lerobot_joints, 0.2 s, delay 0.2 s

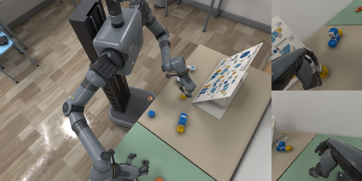R joints -41 37 48 112 101 -71 -4, 300 -521 112, 17 64 -75, 97 -25 0, 53, tips 17 12 124, 27 82 125, 6 82 125, -13 40 66. L joints 21 27 -59 119 8 -72 44, 446 -48 46, 0 -7 -100, -87 50 -3, 10, tips 17 -27 108, 25 -63 110, 6 -44 64, -14 -43 57. Torso joints 611. Base. Camera 404 -598 1003, -25 44 -86, 94 32 -11
{"right_j1.pos": -40.9, "right_j2.pos": 37.1, "right_j3.pos": 48.3, "right_j4.pos": 111.6, "right_j5.pos": 101.4, "right_j6.pos": -71.4, "right_j7.pos": -4.4, "right_grip.pos": 56, "right_thumb_x.pos": 17.2, "right_thumb_y.pos": 11.9, "right_thumb_z.pos": 123.8, "right_index_x.pos": 26.7, "right_index_y.pos": 81.9, "right_index_z.pos": 124.8, "right_middle_x.pos": 5.6, "right_middle_y.pos": 81.8, "right_middle_z.pos": 124.7, "right_ring_x.pos": -13.1, "right_ring_y.pos": 40.2, "right_ring_z.pos": 66.3, "left_j1.pos": 20.5, "left_j2.pos": 27.3, "left_j3.pos": -58.6, "left_j4.pos": 119.4, "left_j5.pos": 8.3, "left_j6.pos": -71.8, "left_j7.pos": 44.2, "left_grip.pos": 10, "left_thumb_x.pos": 16.9, "left_thumb_y.pos": -27.2, "left_thumb_z.pos": 108.0, "left_index_x.pos": 25.4, "left_index_y.pos": -62.6, "left_index_z.pos": 109.8, "left_middle_x.pos": 5.6, "left_middle_y.pos": -44.4, "left_middle_z.pos": 64.5, "left_ring_x.pos": -13.5, "left_ring_y.pos": -42.6, "left_ring_z.pos": 57.0, "t1.pos": 610.6, "forward.pos": 0.0, "left.pos": 0.0, "turn_left.pos": 0.0}

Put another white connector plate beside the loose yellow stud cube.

{"right_j1.pos": -40.9, "right_j2.pos": 37.1, "right_j3.pos": 48.3, "right_j4.pos": 111.6, "right_j5.pos": 101.4, "right_j6.pos": -71.4, "right_j7.pos": -4.4, "right_grip.pos": 55, "right_thumb_x.pos": 17.1, "right_thumb_y.pos": 12.2, "right_thumb_z.pos": 123.8, "right_index_x.pos": 26.5, "right_index_y.pos": 81.8, "right_index_z.pos": 124.8, "right_middle_x.pos": 5.6, "right_middle_y.pos": 82.0, "right_middle_z.pos": 124.7, "right_ring_x.pos": -13.3, "right_ring_y.pos": 40.2, "right_ring_z.pos": 66.4, "left_j1.pos": 20.4, "left_j2.pos": 27.2, "left_j3.pos": -58.7, "left_j4.pos": 119.0, "left_j5.pos": 8.2, "left_j6.pos": -71.5, "left_j7.pos": 44.1, "left_grip.pos": 0, "left_thumb_x.pos": 17.9, "left_thumb_y.pos": -32.2, "left_thumb_z.pos": 106.0, "left_index_x.pos": 24.4, "left_index_y.pos": -55.6, "left_index_z.pos": 106.8, "left_middle_x.pos": 5.6, "left_middle_y.pos": -43.9, "left_middle_z.pos": 64.8, "left_ring_x.pos": -13.4, "left_ring_y.pos": -42.6, "left_ring_z.pos": 56.9, "t1.pos": 610.6, "forward.pos": 0.0, "left.pos": 0.0, "turn_left.pos": 0.0}
